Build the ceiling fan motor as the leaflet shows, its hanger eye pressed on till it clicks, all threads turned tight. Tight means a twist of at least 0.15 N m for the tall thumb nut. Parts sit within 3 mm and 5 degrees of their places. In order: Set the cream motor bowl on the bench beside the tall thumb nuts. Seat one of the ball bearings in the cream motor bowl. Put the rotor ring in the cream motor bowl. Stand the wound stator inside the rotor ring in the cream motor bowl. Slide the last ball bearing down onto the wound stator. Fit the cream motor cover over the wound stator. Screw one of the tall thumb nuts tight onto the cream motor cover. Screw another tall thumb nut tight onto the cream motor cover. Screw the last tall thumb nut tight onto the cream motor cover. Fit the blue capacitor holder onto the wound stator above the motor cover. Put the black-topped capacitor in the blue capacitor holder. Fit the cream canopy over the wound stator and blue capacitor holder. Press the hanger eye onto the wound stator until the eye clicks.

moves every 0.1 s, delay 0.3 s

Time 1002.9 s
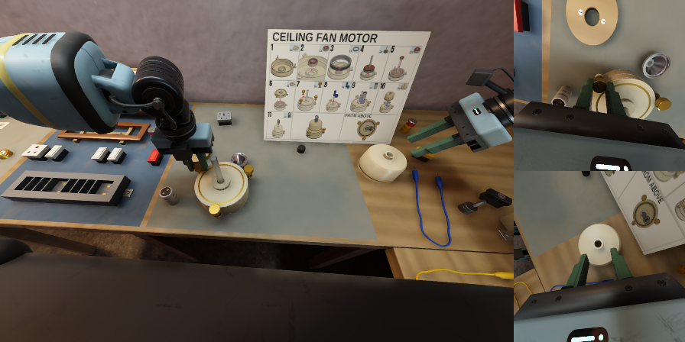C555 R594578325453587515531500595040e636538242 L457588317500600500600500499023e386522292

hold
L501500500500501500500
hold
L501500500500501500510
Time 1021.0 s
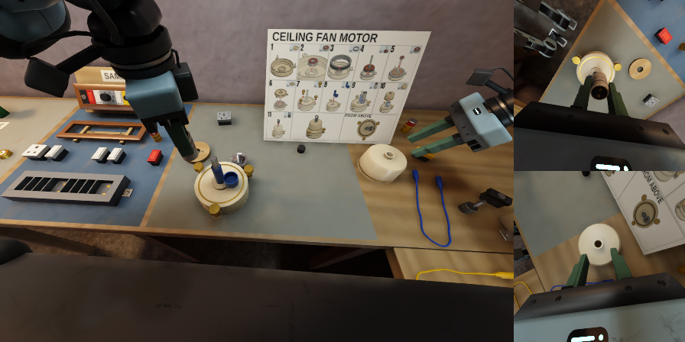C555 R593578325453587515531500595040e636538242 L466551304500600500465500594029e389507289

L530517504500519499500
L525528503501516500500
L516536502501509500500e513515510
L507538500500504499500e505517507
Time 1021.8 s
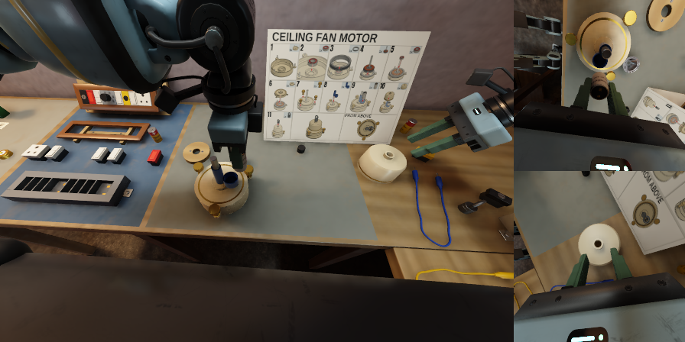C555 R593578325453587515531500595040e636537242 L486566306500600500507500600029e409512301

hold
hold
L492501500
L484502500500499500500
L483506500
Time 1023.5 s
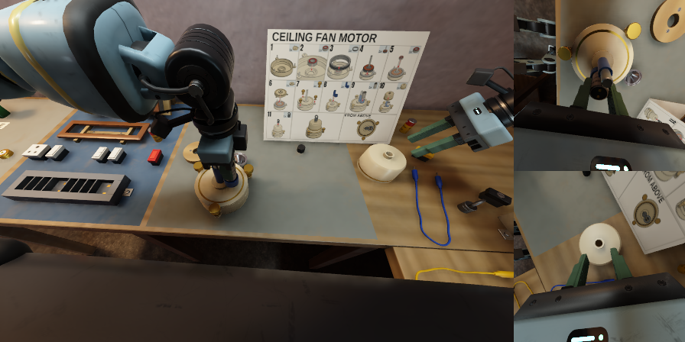C555 R593577325453587515531500595040e636538242 L480575307501600502505498600029e403518301

L498505501
L498498501
L499491501499499501500
L503486500
L508486499
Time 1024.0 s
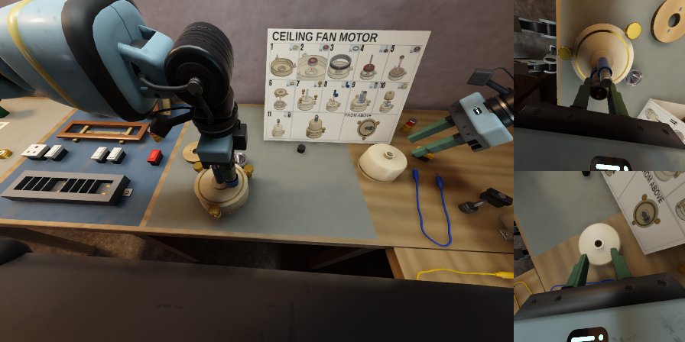C555 R593577325453587515531500595040e636537242 L480575306501600501506499600029e403518300

L513492500e512491502
L514497500
L509500500
hold
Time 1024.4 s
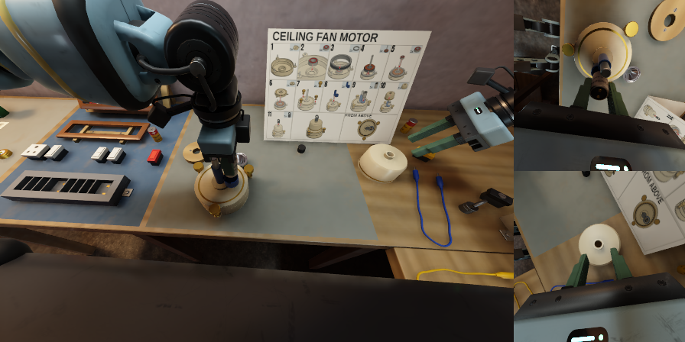C555 R593577325453587515531500595040e636537242 L482570306500600500505500600029e405516300

hold
hold
L493501499
L486503499
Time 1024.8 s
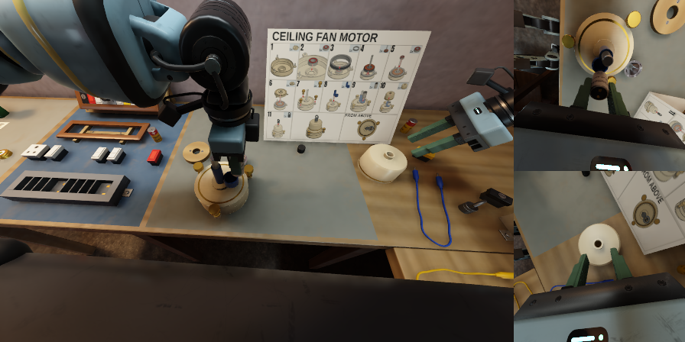C555 R593577325453587515531500595040e636537242 L485570306500600500505500600029e408514301

L486508500
L491511500
L496511500
L499509500
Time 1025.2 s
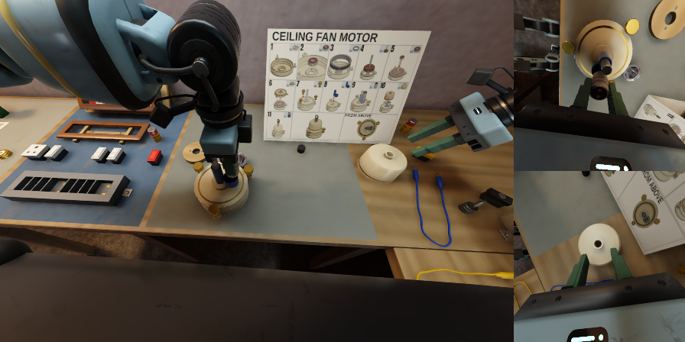C555 R593577325453587515531500595040e636538242 L481571306500600500505500600029e405515300

L499511500
L499512500
L499515500499501501500
L499518500
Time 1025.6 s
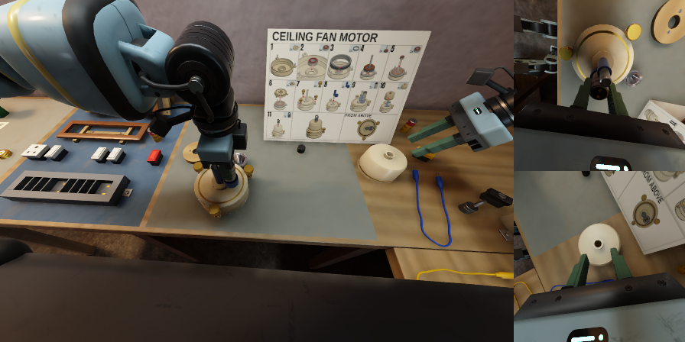C555 R593577325453587515531500595040e636538242 L480575306500600500505500600029e403517300

L499519500
hold
hold
L498512501
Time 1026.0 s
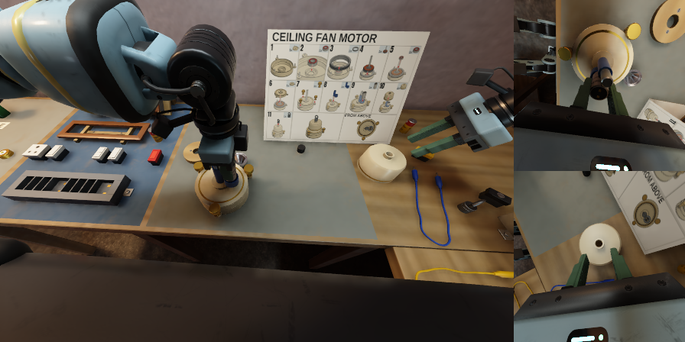C555 R593577325453587515531500595040e636538242 L480575307500600502505498600029e403518301

L498506501
L498499501
L498494501
L498492500
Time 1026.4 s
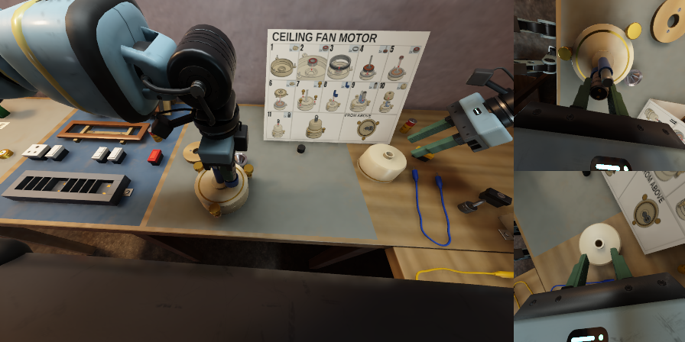C555 R593577325453587515531500595040e636538242 L480575306500600502506498600029e403518301

hold
L499502500
L499507500
L499512500e500503501
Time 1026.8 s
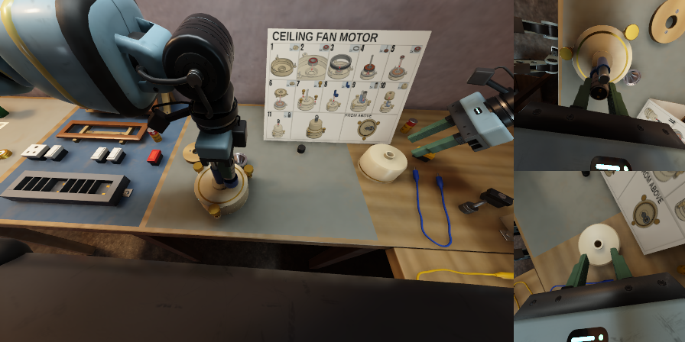C555 R593577325453587515531500595040e636537242 L479573306500600500506500600029e403517300

L499514499e500503501
L498516500
L498518500
L498519500
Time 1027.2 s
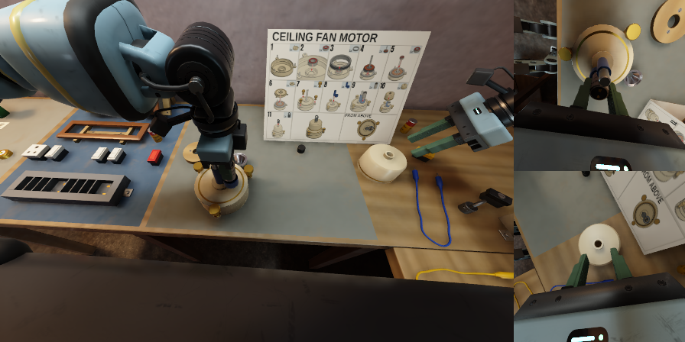C555 R593578325453587515531500595040e636538242 L480575306500600501506499600029e403518300

hold
hold
hold
L499510500
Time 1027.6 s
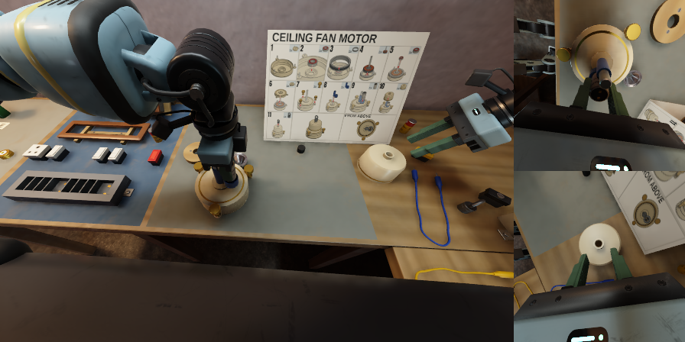C555 R593578325453587515531500595040e636538242 L479576307500600502506498600029e403518300

L499504499
L499497500
L499492500
L500490500
L501493499
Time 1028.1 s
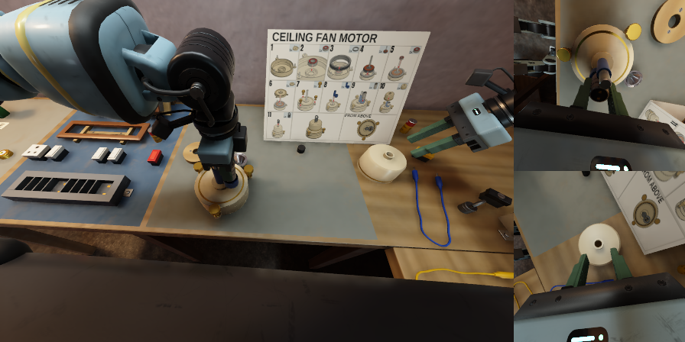C555 R593578325453587515531500595040e636538242 L479576306500600501506499600029e403518300

hold
L502501500
L501505500
L500508500
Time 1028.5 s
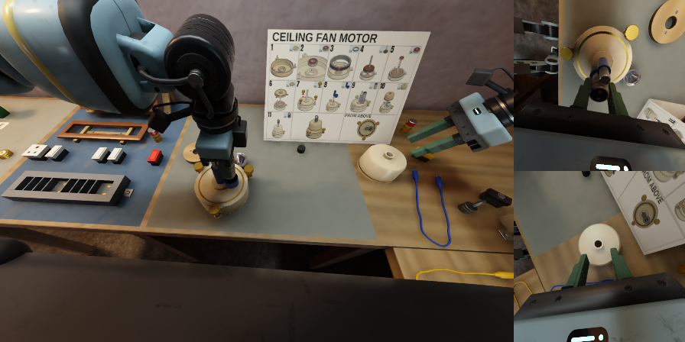C555 R593578325453587515531500595040e636538242 L480573306499600500506500600029e403517300

L500511500
L500513500
L500512500
L500514500
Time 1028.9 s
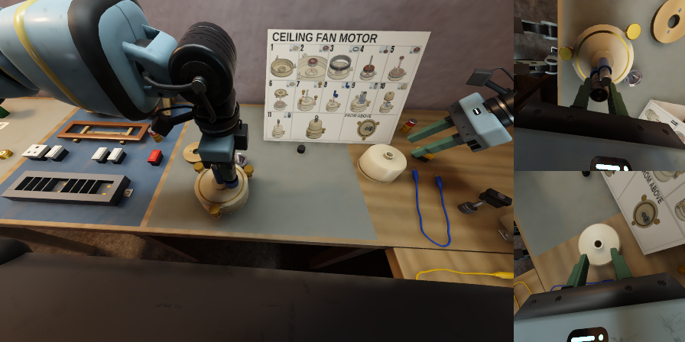C555 R593578325453587515531500595040e636538242 L480575306499600500506500600029e404518300

hold
L499514500498500500500
L499514500
hold
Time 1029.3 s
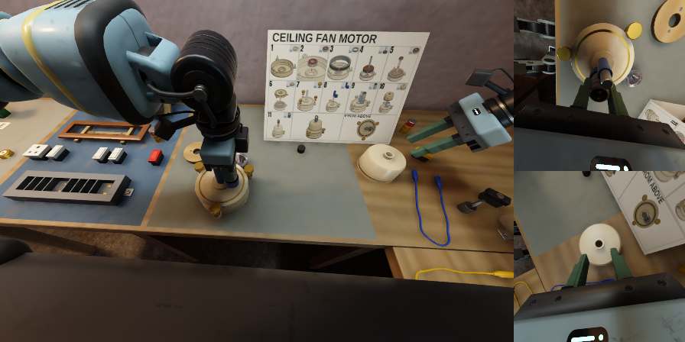C555 R594578325453587515531500595040e636538242 L480577307500600502506498600029e404519301

L499513500
L499509500
L499503500
L499497500
L499492500e501491498
L500490499e501491498
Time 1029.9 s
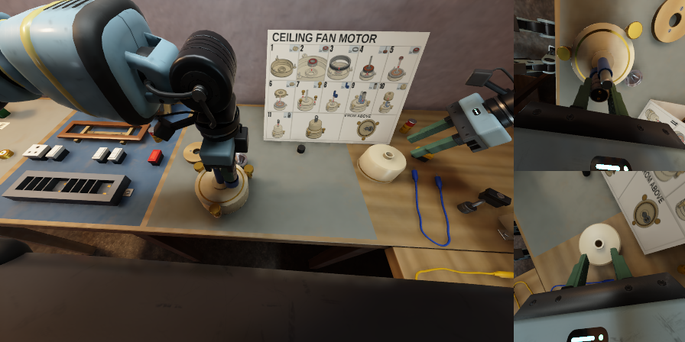C555 R593578325453587515531500595040e636538242 L480577307500600502505498600029e403519301

L500492499
L499497499
L499502500
L499506500
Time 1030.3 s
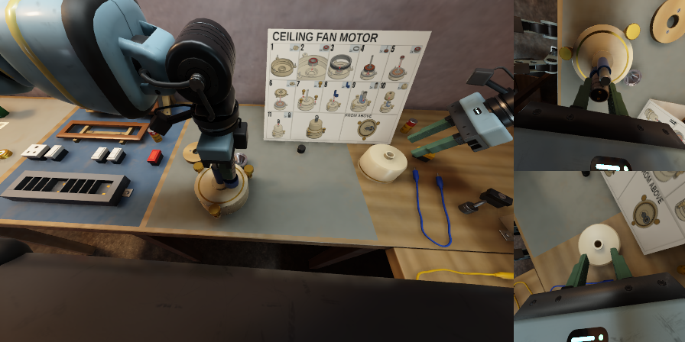C555 R593577325453587515531500595040e636538242 L480574306500600500506500600029e403516300

L500508500
L500510500
L500512500
L500511500
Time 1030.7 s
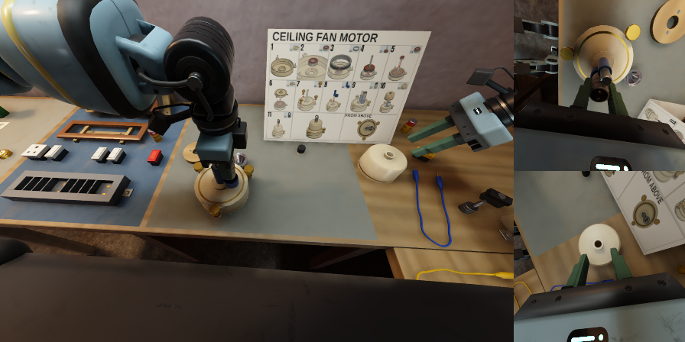C555 R593577325453587515531500595040e636538242 L479574306500600500506500600029e403517300

L500513500
hold
L499513500
hold
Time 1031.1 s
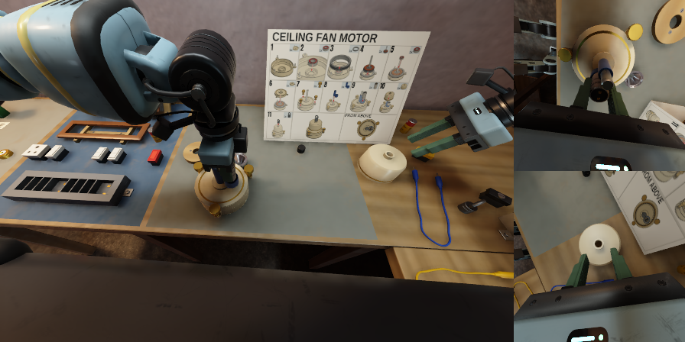C555 R594577325453587515531500595040e636538242 L480576306500600501505499600029e403518301

hold
L497513500
L497514500
L497514500
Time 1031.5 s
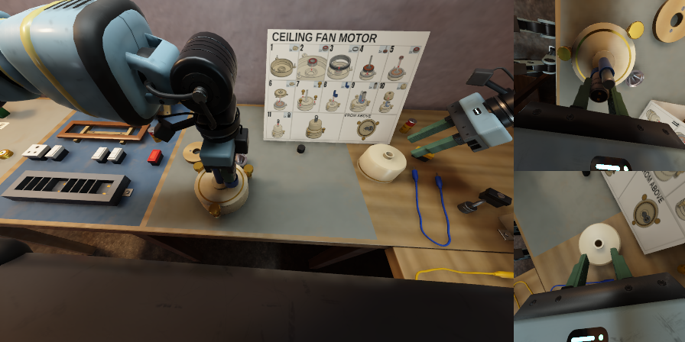C555 R593578325453587515531500595040e636538242 L480577306500600502505498600029e403518301

hold
hold
hold
hold
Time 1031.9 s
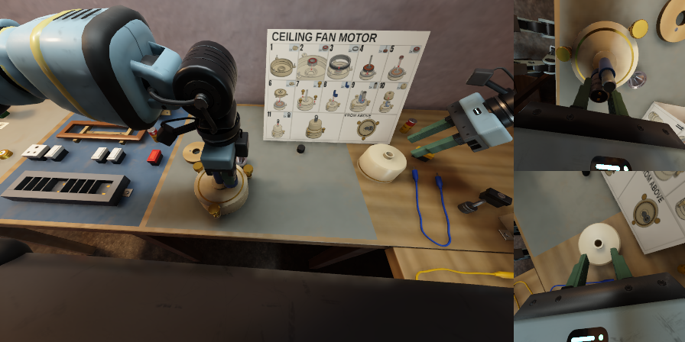C555 R593578325452587515531500595040e636538242 L480580306501600500506500600029e403520301

L497501500500500502513
hold
L498501500
hold
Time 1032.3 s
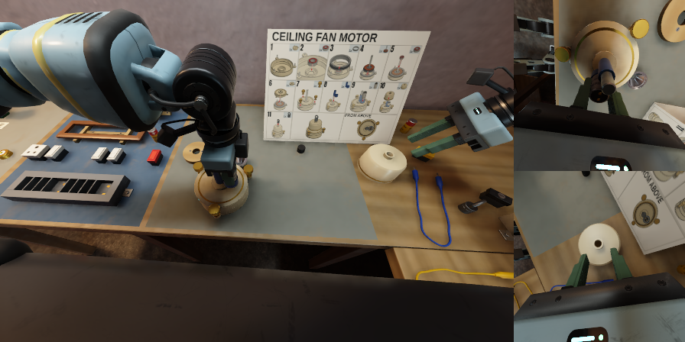C555 R593577325452587515531500595040e636538242 L480580306501600500506500600029e403520301

L500500500500500500500
hold
hold
hold
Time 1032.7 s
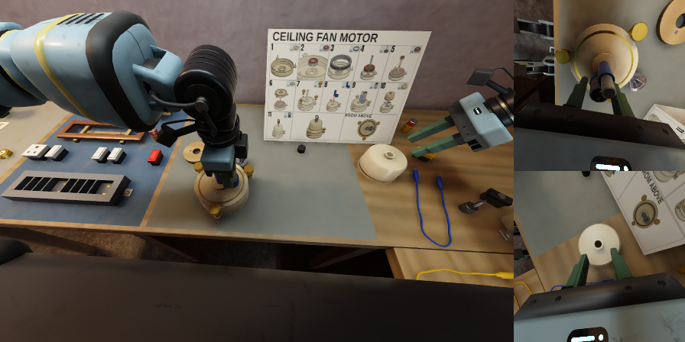C555 R593577325453587515531500595040e636538242 L480580306500600500506500600042e403520301

hold
hold
L500500499
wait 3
L501500502
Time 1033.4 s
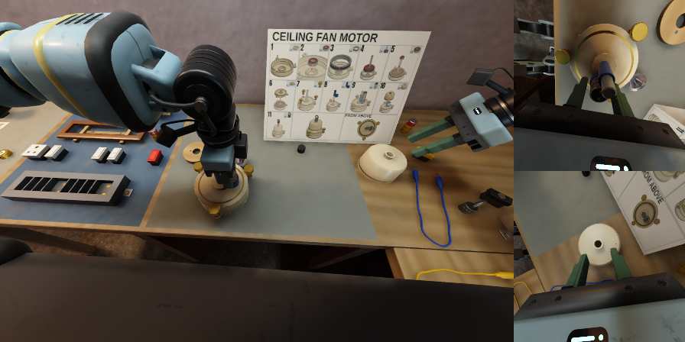C555 R593577325453587515531500595040e636538242 L479580306500600500506500600042e403520301

L501500503500500500483
L500501503
hold
hold
hold
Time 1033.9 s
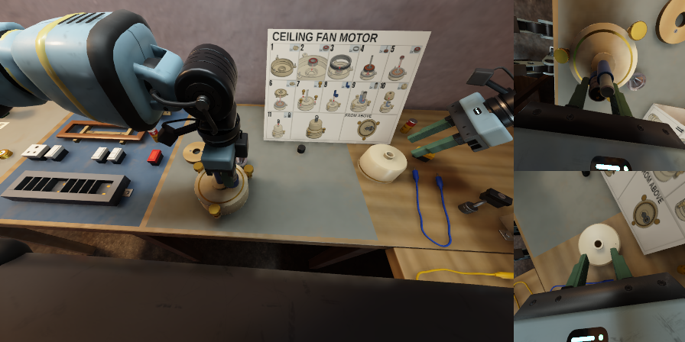C555 R593577325453587515531500595040e636538242 L480580306500600500506500600031e403520301

L500500500500500500493
L500500500500500500504
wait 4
L500500500500500500513
hold
hold
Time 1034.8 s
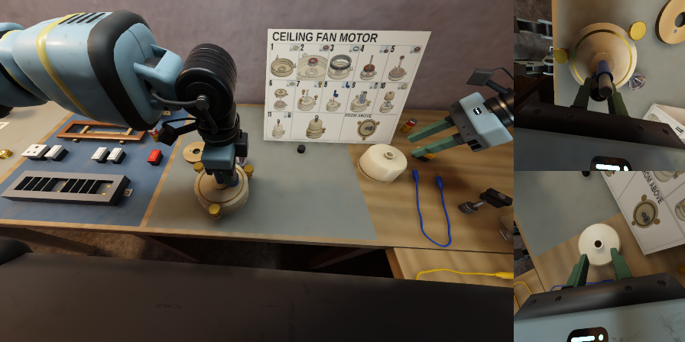C555 R593577325453587515531500595040e636538242 L480580307500600500506500600029e403520301

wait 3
R493504502 L500493500
R485509504 L500483500
R480516505 L500471501
R482519505 L499463501e498479494
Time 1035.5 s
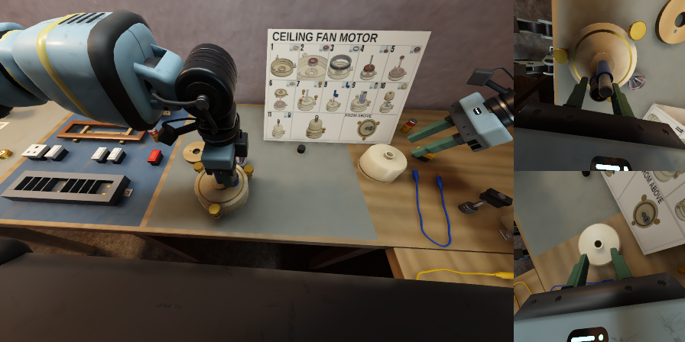C555 R593577325453587515531500595040e636538242 L480580307500600500506500600042e403520301

R489517503 L495457503
R496513501500500500460 L489457506
R500507500 L481462512
L472470517
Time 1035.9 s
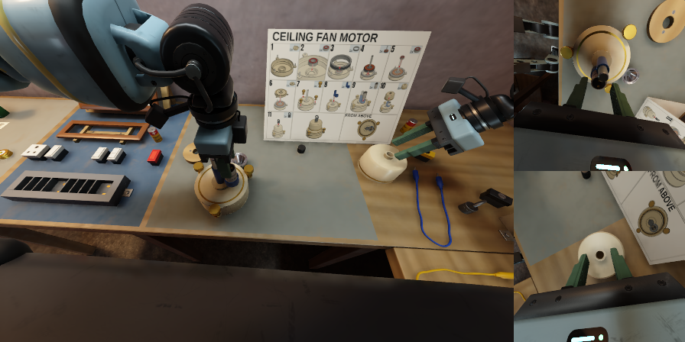C555 R587583326453587515531500595040e635539245 L480569307500600500506500600042e403514299

R500500500 L464481521
L459490524500499501500
L457498525e474506487
L456503526e474507486
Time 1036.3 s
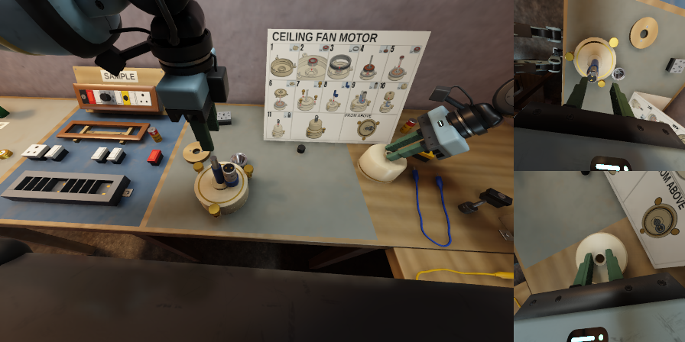C555 R585587327453587515531500595023e635540245 L472553311500600500506500600042e397509295

L455504526
L455505526
L458505524
L463505521
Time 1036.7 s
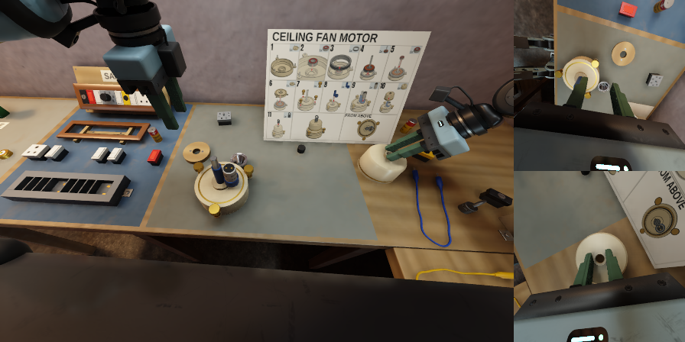C555 R586587327453587515531500595023e635541245 L454551322500600500505500600042e386511289

L473504516
L482502510
L492501505
hold
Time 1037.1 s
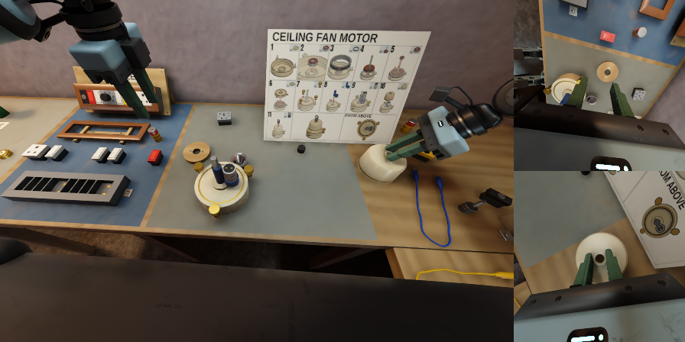C555 R586587327453587515531500595023e635541245 L436553332500600500505500600042e378516285

L500500500
hold
R500498500
R500491500
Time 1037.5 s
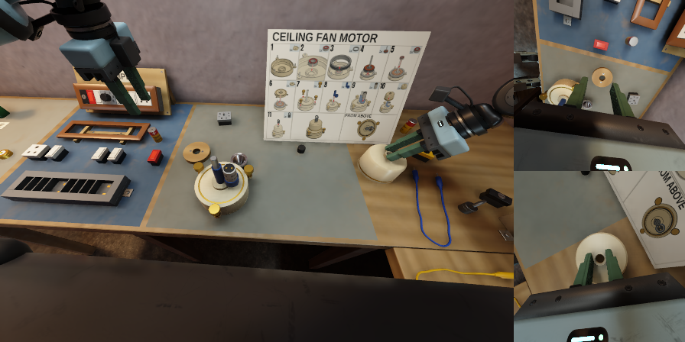C555 R586587327453587515531500595023e635541245 L431553335500600500505500600042e377517284

R500481500
R500469500
R497460499
R484460497500498500500
R469467494500496500500e495489512
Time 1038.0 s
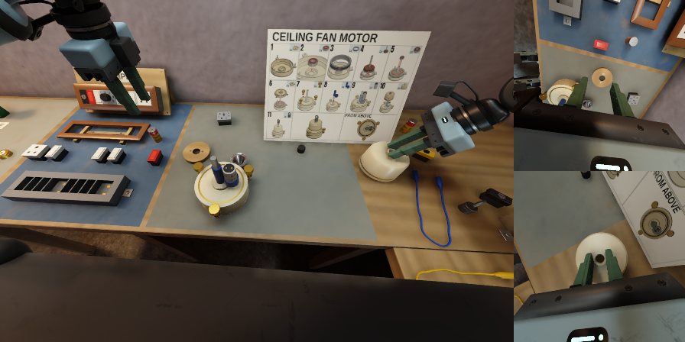C555 R586583327453587515531500595023e635540245 L431553335500600500505500600042e377517284

R458476492500494500500e493490515
R453482491500493501500e492493517
R449485491500493501500e489494521 Le501497500
R448487490500493500500e487494523
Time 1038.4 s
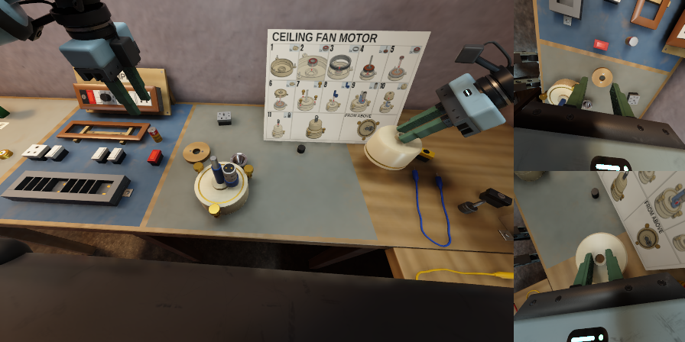C555 R579567326452587514528500596023e633535248 L431553335500600500505500600042e377517284

R447487490500492500500e484493526
R447489490500492500500e481493528
R446489490500492501500e478492529
R446487490500493501500
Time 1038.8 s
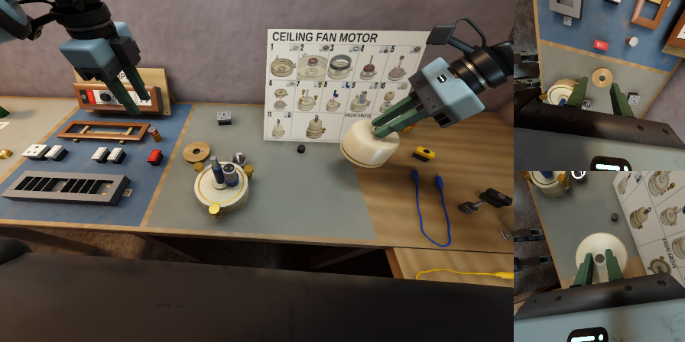C555 R558561322451587509518500598023e629533257 L431553335500600500505500600042e377516284

R447489489500493500500
R448488490500493500500
R447488490500492500500
R447488490500492501500
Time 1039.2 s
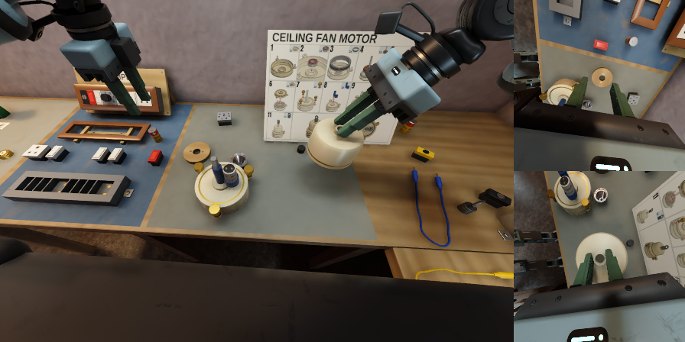C555 R535556318450587503507500600023e620529270 L431554335500600500505500600042e377516284

R447488490500493501500e462487524 Le500501500
R448488490500493500500e459484522
R447489490500493500500
R447490490500492501500
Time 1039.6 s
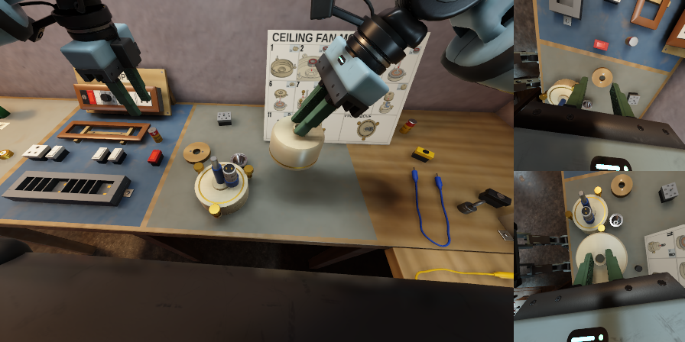C555 R512551314450587498495500600023e605525282 L431554335500600500505500600042e377516284

R447493490500492501500
R450497491500493500500
R462510493501495500500
R476522495501497500500
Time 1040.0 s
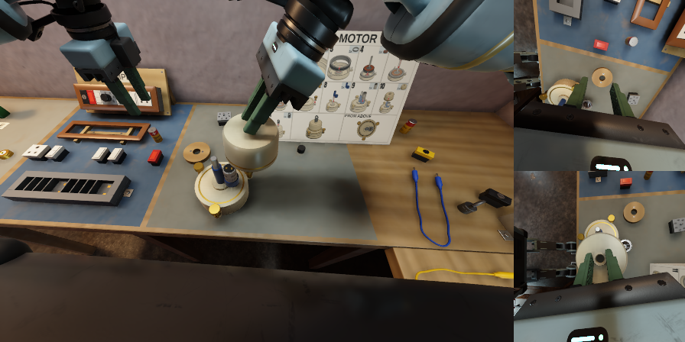C555 R489546310451587492484500599023e586520292 L431554335500600500505500600042e377516284

R490524498500499501500e494510503
R498519500e501506501
R500511500e502506501
Re501502500
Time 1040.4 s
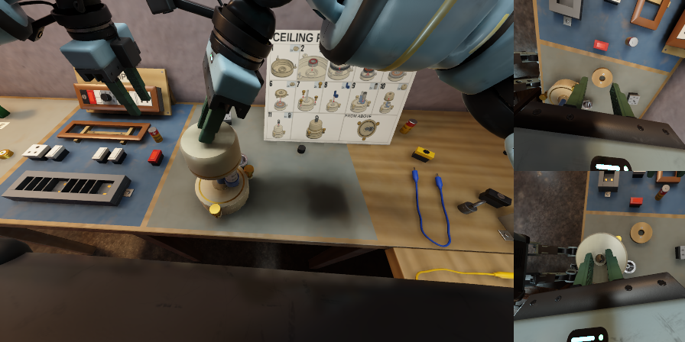C555 R473550307452587489476500597023e572521296 L431554335500600500505500600042e377516284

hold
hold
R502500503
R503500505
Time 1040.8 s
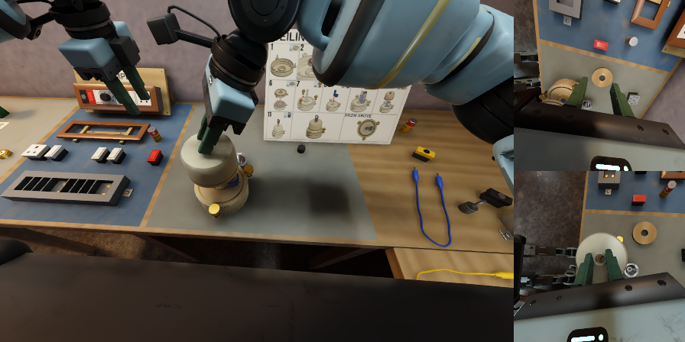C555 R471555306451586488476500597023e572523296 L431553335500600500505500600042e377516284

R502500504
hold
hold
hold
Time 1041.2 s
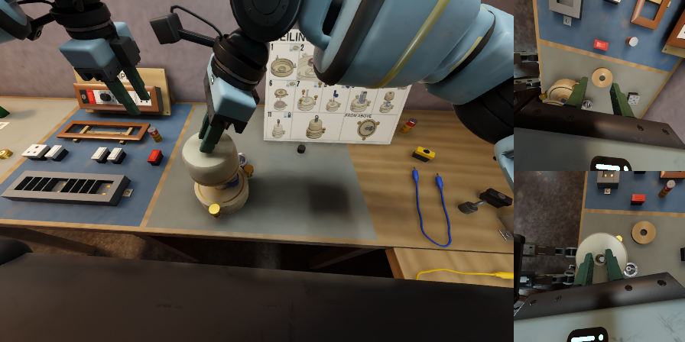C555 R472555307451587488476500597023e572523296 L431553335500600500505500600042e377516284

R500507499
R500514499
R501518499
R501517500
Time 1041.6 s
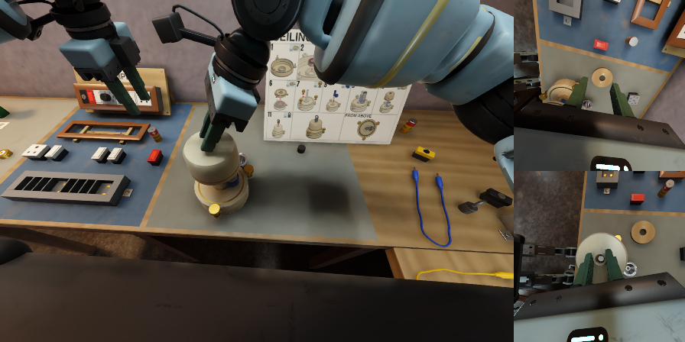C555 R472555308451586488476500597023e572523296 L431553335500600500505500600042e377516284

R500514500
R500510500
R500508500
R500508500
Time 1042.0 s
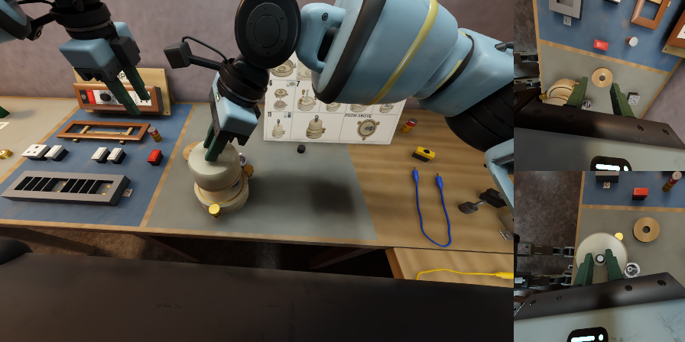C555 R472563308451587488476500597023e573527296 L431553335500600500505500600042e377516284

R500505500
hold
hold
R500505500
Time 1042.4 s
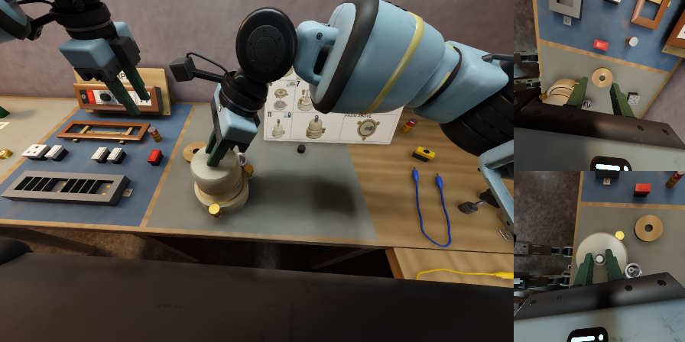C555 R472566307451587488476500597023e573529297 L431553335500600500505500600042e377516284

R500510500
R500512500
R500509500
R500505500
hold
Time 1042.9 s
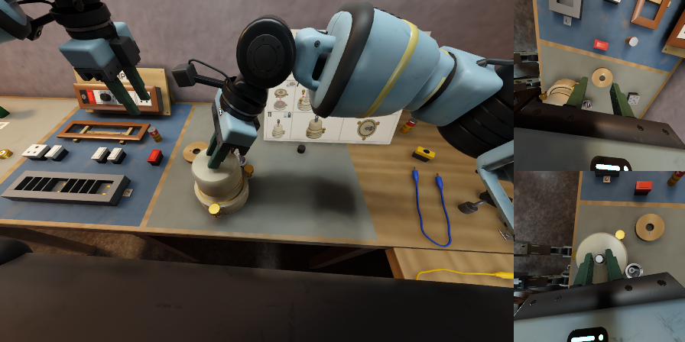C555 R472568307451587488476500597023e573530297 L431553335500600500505500600042e377516284

hold
R500501500
R500501500500500500517
hold
R500500500
hold
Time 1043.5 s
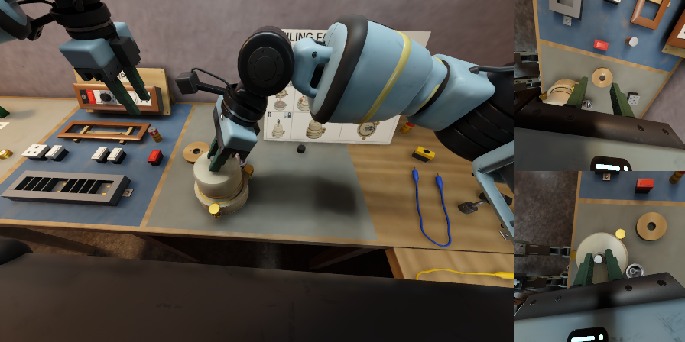C555 R472570307451586488476500597023e574532297 L431553335500600500505500600042e377516284

hold
hold
R503492501
R507483502
R512471503e507482497
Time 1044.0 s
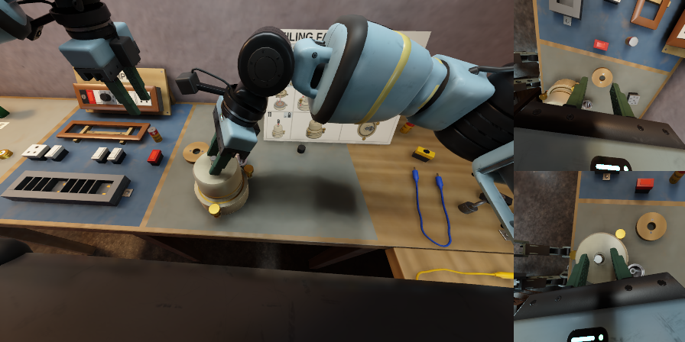C555 R472571307451586488476500597040e574532297 L431553335500600500505500600042e377516284

R517463503500500499500
R525464503500499499500
R533473502500499498500
R542486500501498497500
